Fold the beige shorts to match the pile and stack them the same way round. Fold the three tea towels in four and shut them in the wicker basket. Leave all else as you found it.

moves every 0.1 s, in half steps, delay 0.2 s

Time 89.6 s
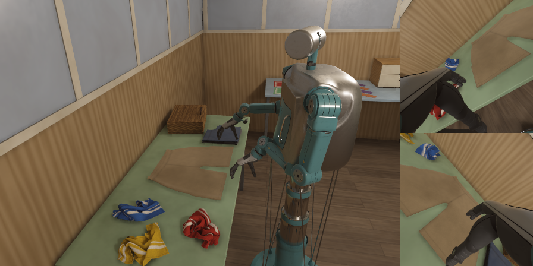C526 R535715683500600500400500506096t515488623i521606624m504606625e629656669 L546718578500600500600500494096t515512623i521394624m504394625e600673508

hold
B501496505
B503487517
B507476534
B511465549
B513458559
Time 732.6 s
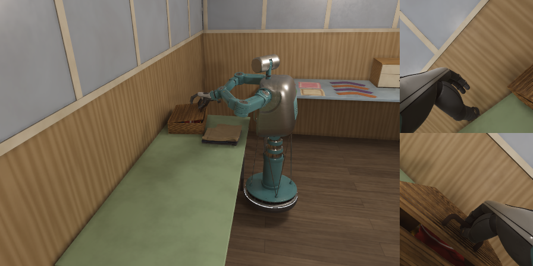C526 R493720840455589506412455512000t515546622i520555625m504553623e580673892 L484684762443582507581557488048t515484624i521422625m504422625e558666687

R500508500
R500508500
R500508500499498503500
R500508500
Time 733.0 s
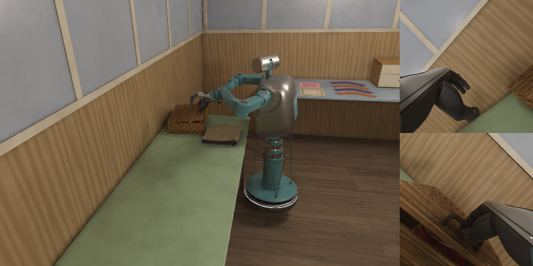C526 R493722840454589506412454512000t515546622i520555625m504553623e580675891 L484684762443582507581557488048t515484624i521422625m504422625e558666687

R500510500501500502500
R498510501
R498508501i500492497
R500508500
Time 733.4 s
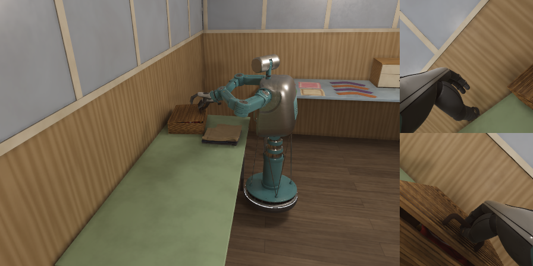C526 R493724840453588506413453511000t515546622i520555625m504553623e581676892 L484684762443582507581557488048t515484624i521422625m504422625e558666687

R500508500501500502500
R500508500t500493503i501497501m500498502
R500506500
Ri500496500m500498501
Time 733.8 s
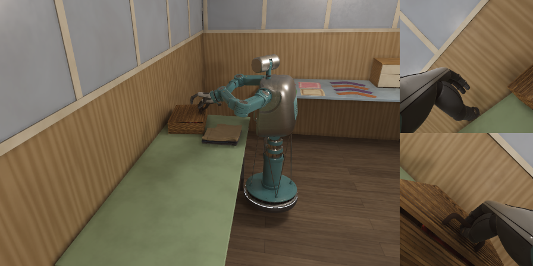C526 R493726840452588507413452511000t515546622i521554625m504553623e581678891 L484684762443582507581557488048t515484624i521422625m504422625e558666687

Rt501503499i499498499m500501500
R500500500t502511496i499495497m500500498
Rt502517493i499493496m500498498
R500500500t502515494i499492496
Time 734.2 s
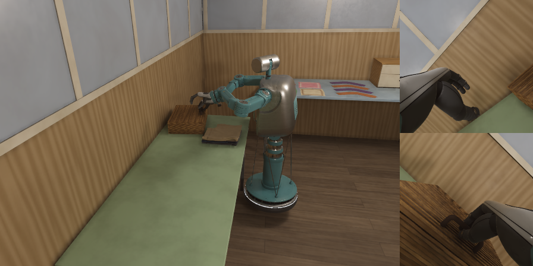C526 R493727840452588507413452511000t515540625i521552626m504552625e581678891 L484684762443582507581557488048t515484624i521422625m504422625e558666687

R500502500m500497499
hold
R500504500i500491497
R500504500
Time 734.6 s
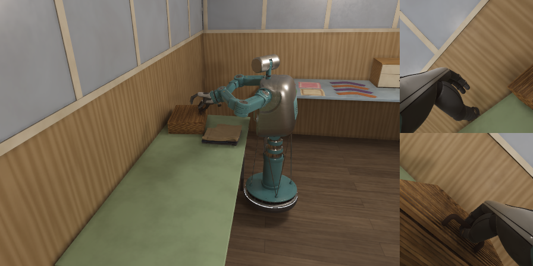C526 R493727840452588507413452511000t514544623i520552625m504551624e581679891 L484684762443582507581557488048t515484624i521422625m504422625e558666687

R500504500
R500504500
R500504500
R500504500
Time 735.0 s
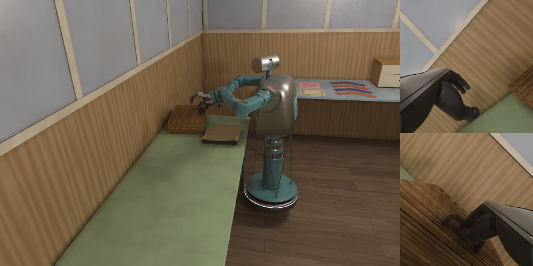C526 R493728840452588507413452511000t514544623i521552625m504551624e581679891 L484684762443582507581557488048t515484624i521422625m504422625e558666687

R500506500
R500506500
hold
R500502500
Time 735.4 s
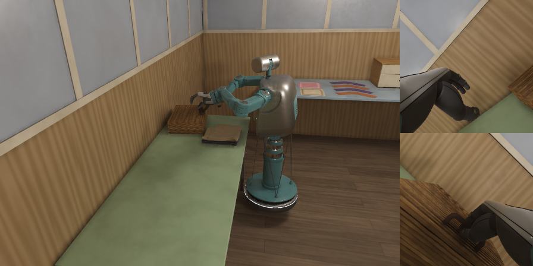C526 R493728840452588507413452511000t514544623i521552625m504551624e581680891 L484684762443582507581557488048t515484624i521422625m504422625e558666687

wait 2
Rt502511496i499492496m501499499
Rt502501499i499500499m500505501
Rt501486501i500513500m500514501
Rt501478502i500515501m500519502
Rt501477502i500516501m500516501
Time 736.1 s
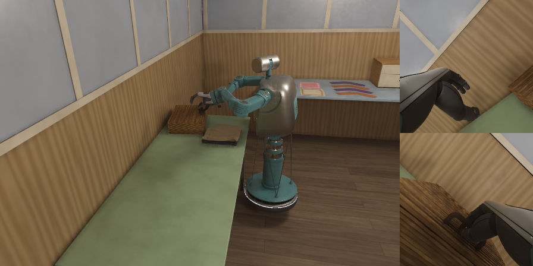C526 R493729840452588507413452511000t514545623i521554625m504553624e581680891 L484684762443582507581557488048t515484624i521422625m504422625e558666687

Rt500477502
Rt500477502i500505500
Rt500477502
Rt499476503
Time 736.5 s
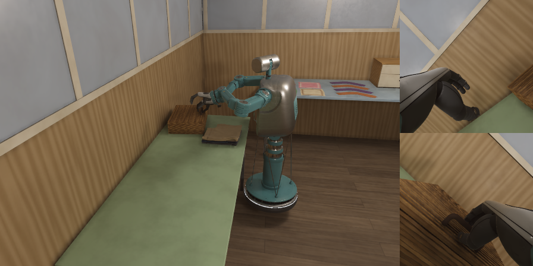C526 R493728840452587507413451511022t516533622i521570626m504571625e581679891 L484684762443582507581557488048t515484624i521422625m504422625e558666687

Rt499476503
Rt499475503
R504514498t499475502
R504514498t499475502
